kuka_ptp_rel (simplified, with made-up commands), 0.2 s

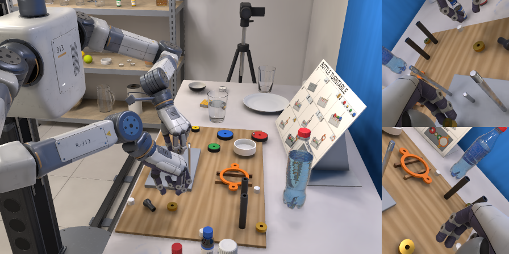R joints 57 71 -71 128 48 -58 46, 471 -239 103, 1 0 -100, 95 31 1, 21, tips 15 29 124, 24 65 125, 6 65 125, -10 40 66, -21 39 60. L joints 64 31 -85 122 39 -70 51, 436 -16 78, 0 0 -100, -74 67 0, 9, tips 15 -34 124, 24 -57 125, 6 -59 125, -11 -43 56, -22 -41 51. Torso joints 646. Camera 632 -1004 689, -13 88 -46, 99 14 0

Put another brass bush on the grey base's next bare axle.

R: GRIP(21.5)
L: PTP_REL {A1 -0.22, A2 -0.09, A3 -0.12, A4 -0.33, A5 -0.26, A6 0.26, A7 -0.09}
L: GRIP(0.0)
